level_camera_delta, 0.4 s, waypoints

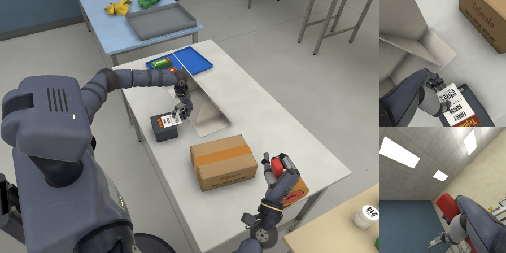R 214 589 432, -16 -17 97, 76 -65 1, 0, tips -4 19 122, 20 36 76, 5 31 75, -8 22 72, -18 23 77. L -82 937 905, -54 82 -19, -78 -57 -26, 34, tips 15 -21 124, 21 -71 125, 4 -70 125, -13 -70 122, -28 -70 109. Base. Camera 1024, -2 75 67, 100 3 0

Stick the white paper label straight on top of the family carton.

R499499500499500499500t496505498i500499496m500500497r500500497l503501500 L500500500500500500488t499495500i500507500m500508500r500508500l500508500 B500500500
